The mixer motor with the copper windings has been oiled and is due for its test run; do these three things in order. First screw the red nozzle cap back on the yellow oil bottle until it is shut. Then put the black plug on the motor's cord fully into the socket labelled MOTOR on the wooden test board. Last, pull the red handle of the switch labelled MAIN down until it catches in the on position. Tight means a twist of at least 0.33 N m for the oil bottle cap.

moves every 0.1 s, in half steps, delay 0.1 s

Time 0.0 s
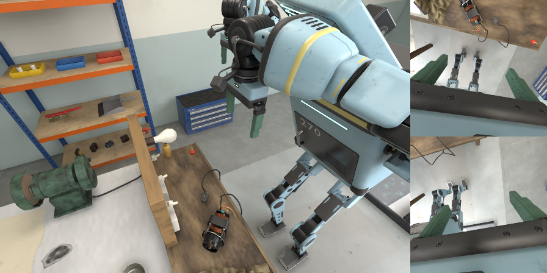C541 R524587456500600500458500591110e569550516 L521585359500600500460500592110e572543301

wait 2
R497502501500502500500
R495504502498508499500
R490506503496514500500
R488508504496518500500e493514506
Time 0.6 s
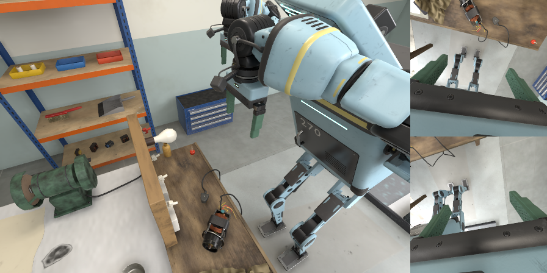C541 R523587457500600498464502593110e569550517 L521585359500600500460500592110e572543301

R483512505496522500500e489518507
R479514505494526500500e489518507
R476518506492532497500e489520507
R476522508492536497500e488524508
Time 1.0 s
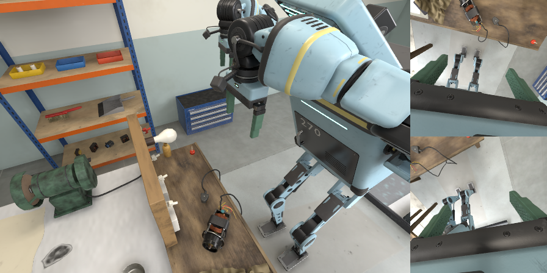C541 R519590457500600494479506598110e568553518 L521584359500600500460500592110e572542301

R474524507492540497500e486526508
R468526505492544497500e485528507
R466532506493548495500e482532508
R466538506492550493500e482534508
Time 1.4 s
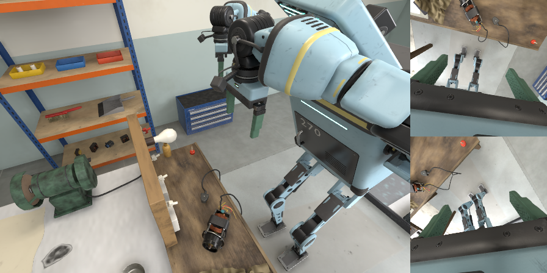C541 R512597459500599488516512598110e564561520 L521585358500600500460500591110e572543301

R464540506492552493500e480536508
R463546503493556491500e476540506
R463548503493558491500e479540505
R461552501495560490500e476538502
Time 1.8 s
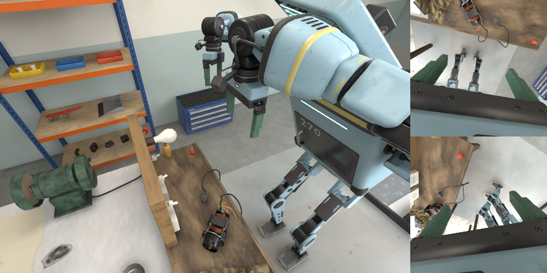C541 R505605460501598483550514585110e560567521 L521584359500600500460500592110e572542301

R462556499496560488500e473536498
R463560495497560486500e471540498
R464562493497560486500e470540495
R466564489499562485500e467538492
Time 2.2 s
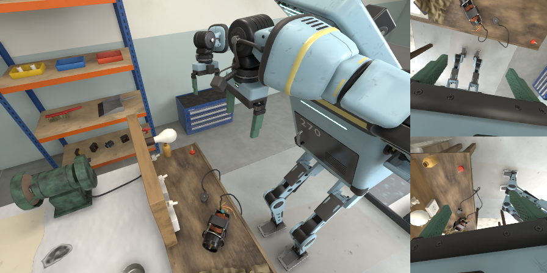C541 R496619459502598478587509549110e553578521 L521584359500600500460500592110e572543301

R466566487501562485500e466538489
R470570484503560486500e467538490
R470568483503560486500e469536486
R473568481505558487500
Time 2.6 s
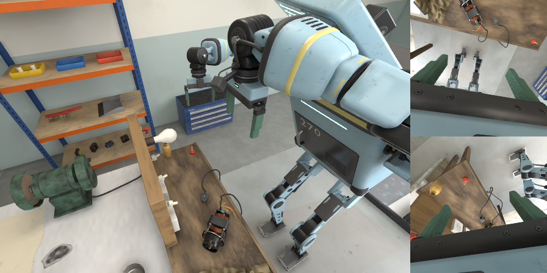C541 R490632456504598478599499511110e547584519 L521584359500600500460500592110e572543301

R476570478507556488500
R479566477507554488500e468530484
R480564478508554490500e467526479
R481560476509550493500e471522481
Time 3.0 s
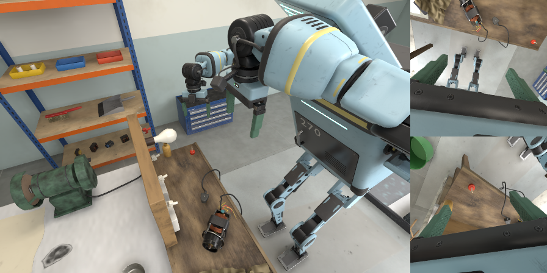C541 R485647452505598481594489468110e540592515 L521584359500600500460500592110e572542301

R485560477509546493500e470522478
R487556478508544495500e470518476
R489552479510544495500e472518477
R488548481510540497500e476518478
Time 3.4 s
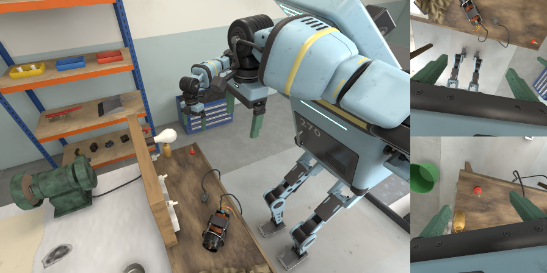C541 R482660447505599486577488437110e533597511 L521584359500600500460500591110e572543301

R490546481509536499500e478514479
R492542482509534499500e478510479
R493536485508532501500e480508480
R492534486508528501500e482508480
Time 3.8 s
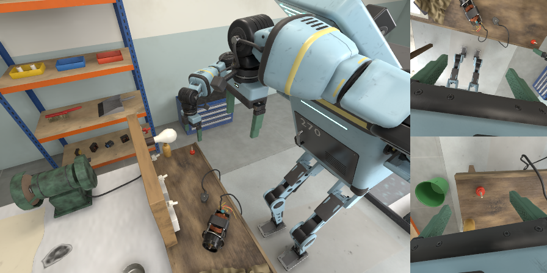C541 R479670442503600493554492416110e526600505 L521585359500600500460500592110e572543301

R493528489508524503500e482506480
R495526490508520503500e485506484
R495520492506518502500e488506487
R496516492504516501500e490504488
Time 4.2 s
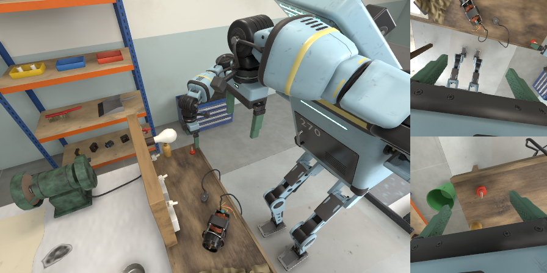C541 R478676440501600498540498408110e523602501 L521585359500600500460500591110e572543301

R498514495504512501500e493502491
R497510497503508503500
R497506497
R501502498500502500500
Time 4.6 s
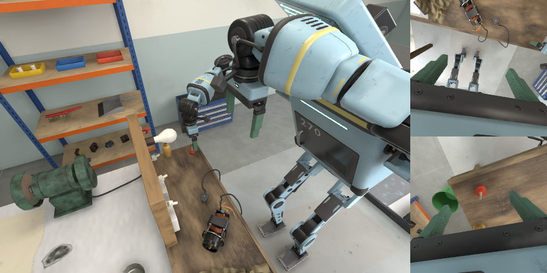C541 R477678439500600500534500406110e522602500 L521585359500600500460500592110e572542301

R500500500
hold
hold
hold
R500510500
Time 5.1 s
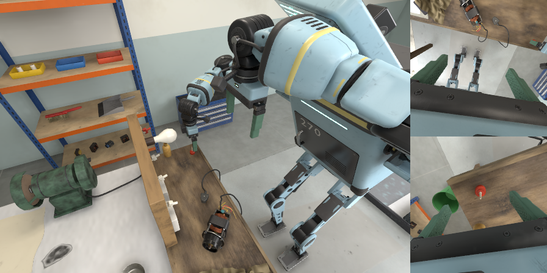C541 R477678439500600500533500406110e522602499 L521585359500600500460500592110e572542301

R501520498500500500460
R501534496500500500460
R500544496500500500460
R500552496500500500460
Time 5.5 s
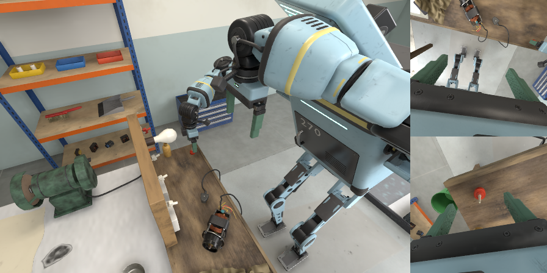C541 R478684439500600500533500406083e521604498 L521585359500600500460500592110e572542301

R500552496500500500466
R501542498
R500532500
R500520500
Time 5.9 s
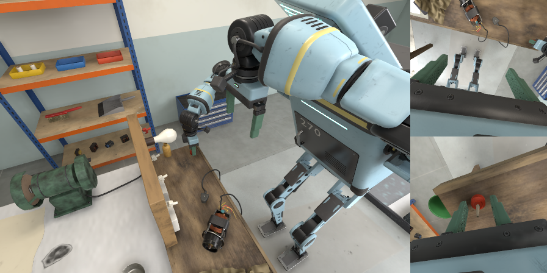C541 R478694438500600500533500406042e520609495 L521585359500600500460500592110e572542301

R500514500
hold
hold
hold
R500502500502500501460
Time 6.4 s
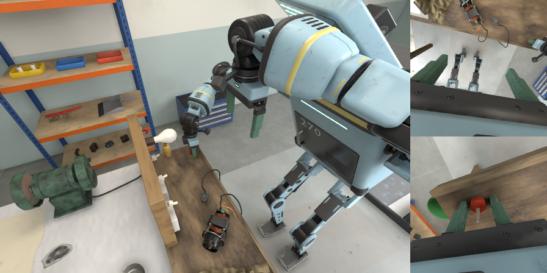C541 R478696438500600499533499406042e520609495 L521585359500600500460500592110e572542301

R500502500502500501460
R499502502500500500461
hold
hold
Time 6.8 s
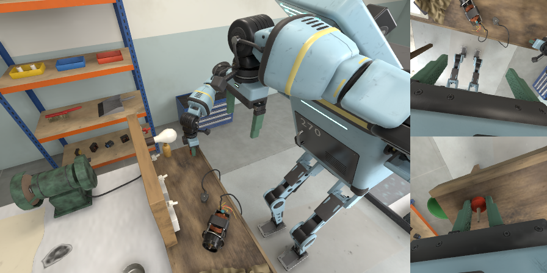C541 R478696438500600499533499406026e520609495 L521585359500600500460500591110e572542301

hold
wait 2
R500492500 L495510507500504504500
R500478500 L491522514502508511496
R494456500 L483540523503514520500
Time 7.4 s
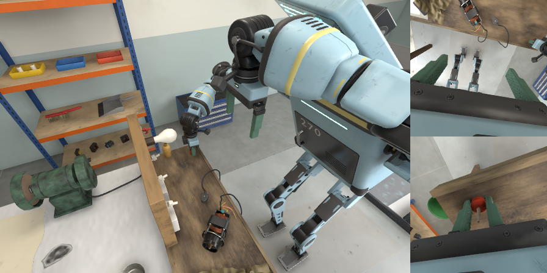C541 R478695438500600500533500406026e520609495 L521585359499600501461499592110e572543301

R485442499500502500500e496474505 L476558531504520529496
R467434496500506500500 L470572540503526537500
R448432496500508500500 L466580547504530542495e490526488
R428436493500510500500 L462584550506532543500e486528493
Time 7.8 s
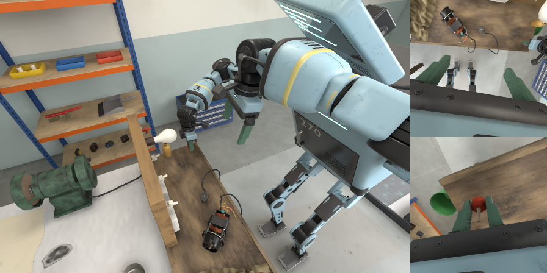C541 R474684438500600500531500405026e519605496 L516597366479598505475490596102e570547298

R415446492500510500500 L463584553507532545496
R411456493500510500500 L465582553507532545500
R417466493500510500500 L465582553507532545496
R434480493502508501500 L467582554505532544500
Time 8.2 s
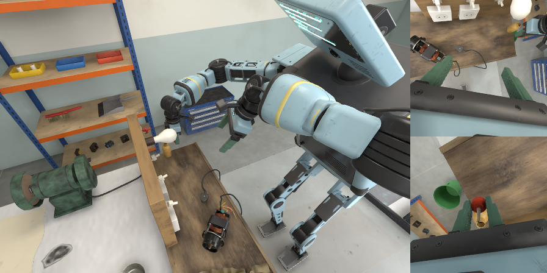C541 R456672436500600500524499403026e513602488 L509615377451586517504482598093e566554298

R452492493502506501500 L469582555505532544496
R470502495 L470578553507532543500
R484506496 L470578551507532543495e473610505
R494506498 L472578552505530544500
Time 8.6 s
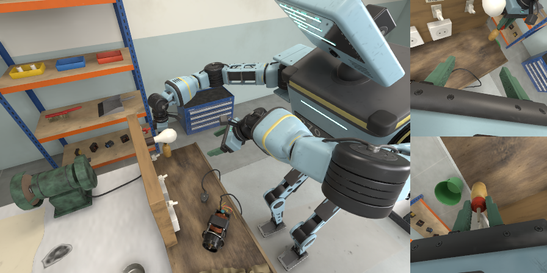C541 R445670435501600500520500402026e508603478 L502632389433565535533483593085e559571299

L474580554505530544496
L476574549506528541500
L479562539506524536500
L485546529503518527500
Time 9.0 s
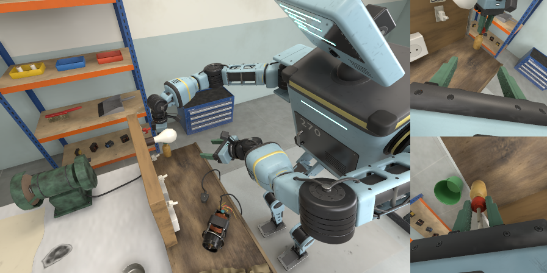C541 R445670435500600500520500402026e508603478 L496650402427538556559494581076e558605301

L491532518502512518500e512558509
L495516509
hold
hold
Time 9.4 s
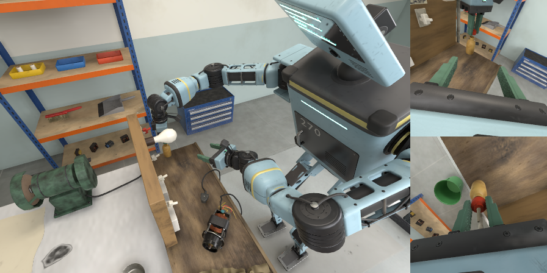C541 R445670435500600500520500402026e508603477 L495656405427530562565500576076e559612303

R500504500
R498508499
R497512501
R497516501
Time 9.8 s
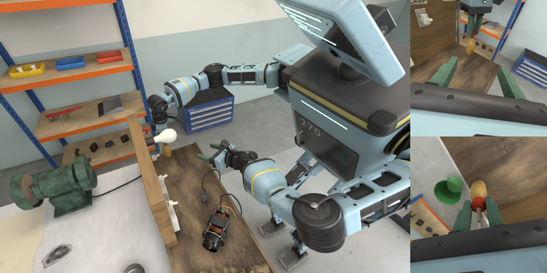C541 R445671435500600500520500402026e508603477 L495656405427529562565500576076e559613303

R497518501499500502500
R497518501
R499514502
R500512500
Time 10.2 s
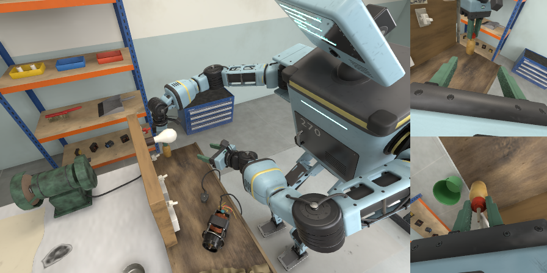C541 R444675435500600500520500402026e508605476 L495656405427530562565500576076e559613303

R501510498
R500506500
R500502500
hold
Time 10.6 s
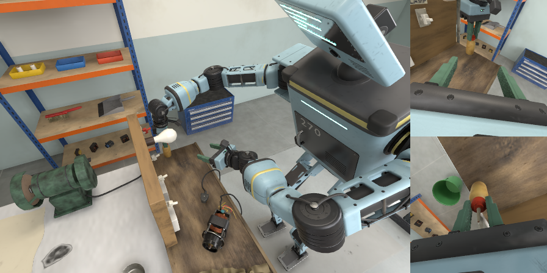C541 R444677435500600500520500402026e508606476 L495656405427530562565500576076e559612303

hold
R500504500500512500500
R500508500500534500500
R500510500500556500500
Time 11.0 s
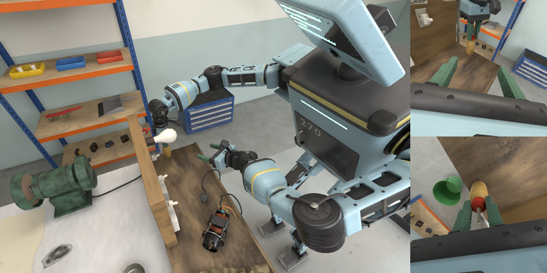C541 R444677435500600500516500401026e508606476 L495656405427530562565500576076e559613303

R500512500500570500500
R500512500500578500500
R499512502500580500500
R499512502500582500500
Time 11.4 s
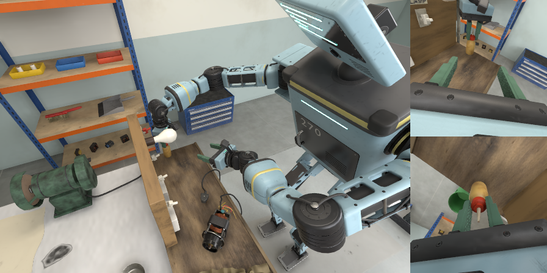C541 R444677435500600500462500408026e508607476 L495656405427529562565500576076e559613303

R499512502500582500500
R501514503501582503500
R501514503501580503500
R501512503500580500500
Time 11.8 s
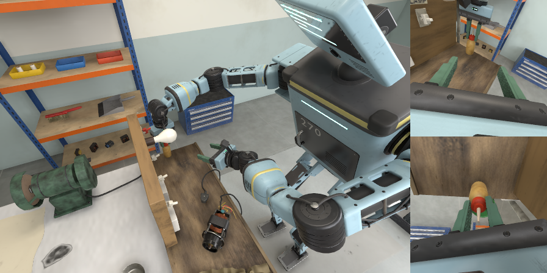C541 R444677435500600500420500440026e508607476 L495656405427529562565500576076e559613303

R499512502500582500500
R499514502500582500500
R501514503500582500500
R501512503500582500500
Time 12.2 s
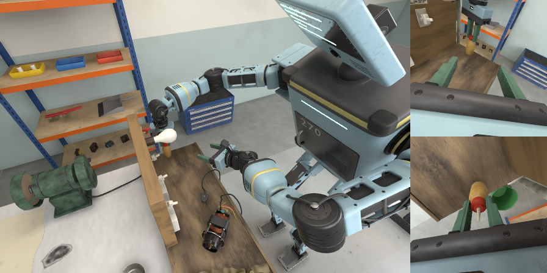C541 R444677435500600500400500495026e508608476 L495656405427529562565500576076e559613303

R501512503502580501500
R501514503502570501500
R501514503500556500500
R501514503501534498500
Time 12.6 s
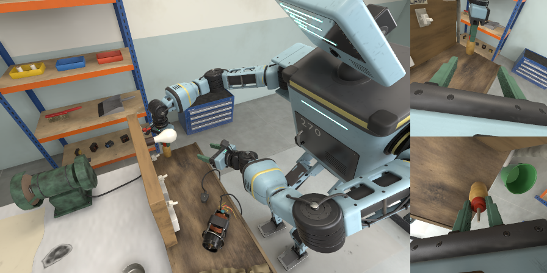C541 R444677435499600500413500550026e508609476 L495656405427529562565500576076e559613303

hold
hold
hold
R503506503
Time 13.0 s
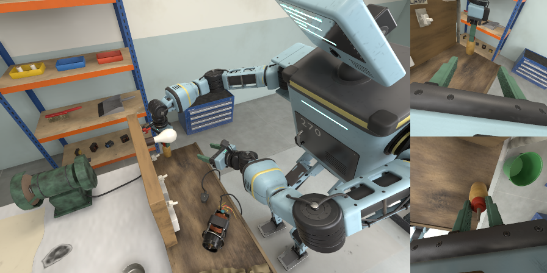C541 R444677435500600499422500562026e508609475 L495656405427529562565500576076e559613303

R505498504
R508484503502498501500
R512466502500494500500
R522452504500482500500
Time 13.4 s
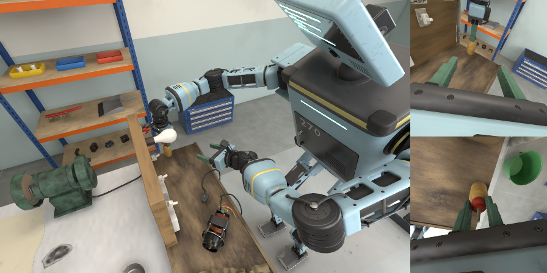C541 R445676435500600500421500562026e509609477 L495656405427530562565500576076e559613303

R535450504500468500500
R551452506501452498500
R562454506499438497500
R565456503499426497500
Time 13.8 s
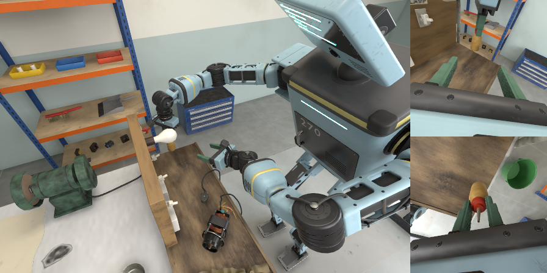C541 R454664436500600500407499536026e513603488 L495656405427529562565500576076e559612303

R565460498501420498500
R559466490501418498500
R555470484501416498500
R547474477500414500500e508484514
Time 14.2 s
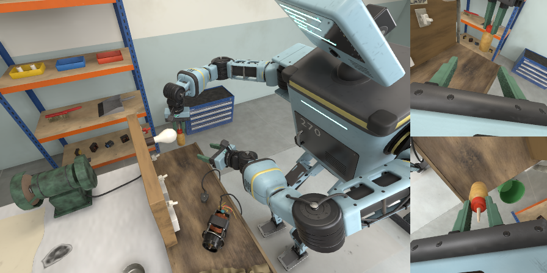C541 R466656436500600500401500485026e517601494 L495656405427529562565500576076e559613303

R542476473500414500500
R539478470501412498500
R536480471501410498500
R530484471501410498500
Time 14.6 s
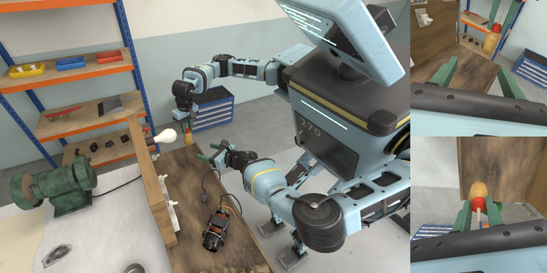C541 R476651430499600500431500428026e518598495 L495656405427529562565500576076e559613303

R524488469501408498500
R519494466501406498500e487498482
R514498467500406500500e487496482
R511498466500406500500e486498480
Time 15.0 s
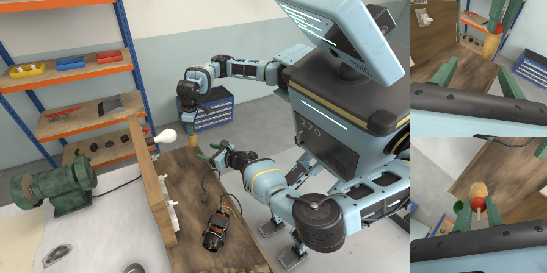C541 R481648423500600500502500400026e515598492 L495656405427529562565500576076e559612303

R510498467500404500500e486498480
R510500467501404498500
R509500471501404498500
R506498477500404500500
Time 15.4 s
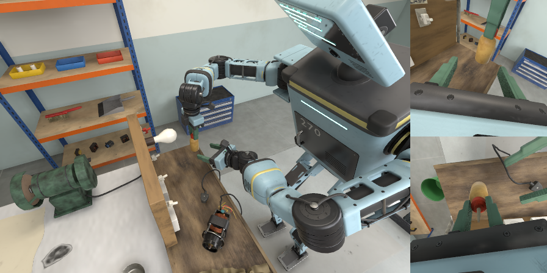C541 R483648416500600500560500420026e513598488 L495656405427530562565500576076e559613303

R506498483500404500500
R505500491500404500500
R501500496501404498500
R500500500501404498500
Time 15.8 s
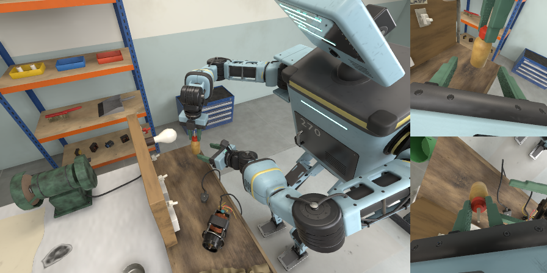C541 R485648413499600500598501480026e511598485 L495656405427530562565500576076e559613303

R500500500500404500500e500494500
R500500500500404500500
R500498500501404498500
R500500500501404498500
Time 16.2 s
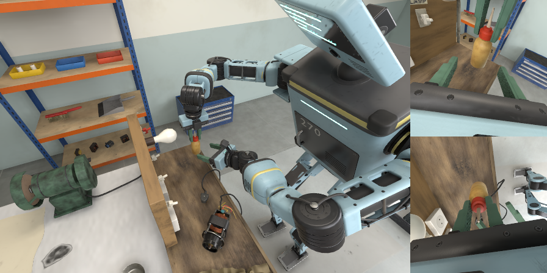C541 R485648412500600500582500558026e511598485 L495656405427529562565500576076e559613303

R500500500500406500500
R500500500500414500500e499492502
R500500500500428500500
R500500500500448500500
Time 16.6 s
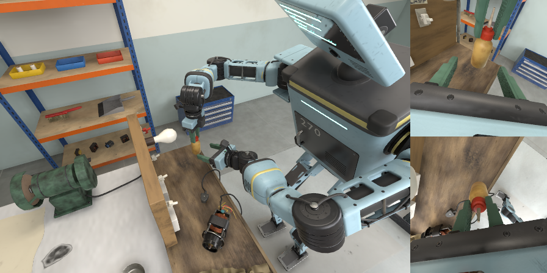C541 R485648412500600500534500594026e511597485 L495656405427530562565500576076e559613303

R500500500500466500500
R500500500502484501500
hold
R500500500500500500500
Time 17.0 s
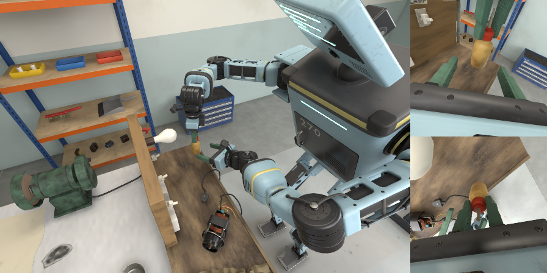C541 R485648412499600500507500600026e511597485 L495656405427530562565500576076e559613302

hold
hold
hold
L493502506
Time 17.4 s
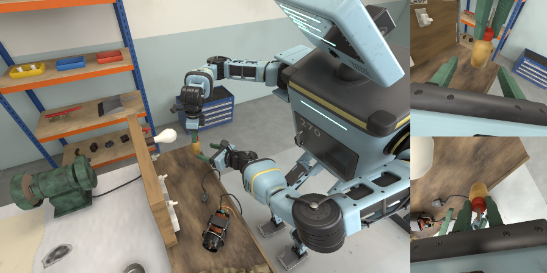C541 R485648412500600500507500600026e511597485 L495656405427530562565500576076e559613302

L486504514
L478506524
L468508529500500500491
L463512535
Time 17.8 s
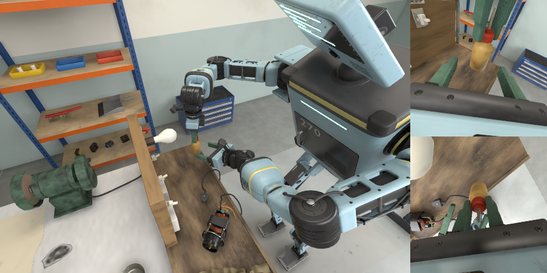C541 R485648412500600500507500600026e511597485 L492656408427529562565500576076e558614306

L461514537500500500488e491506554
L465512532
L472510524
L482510515
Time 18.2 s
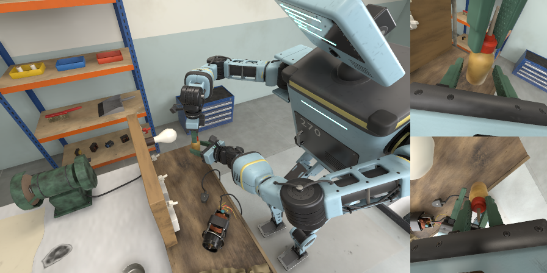C541 R485648412500600500507500600026e511597485 L484659416427529562565500576056e557615317

R500498500500498500500 L488504510
hold
hold
hold
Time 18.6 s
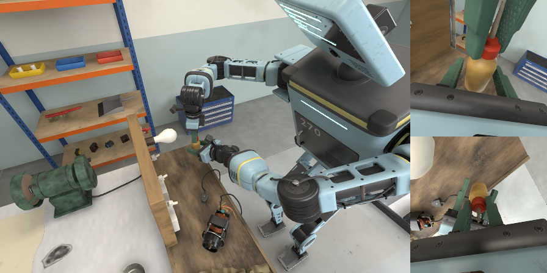C541 R485648412500600500506500600026e511597485 L481660418427529562565500576056e556617321

L500500500500500500460
L500500500500500500460
L500500500500500500460
L500500500500500500460
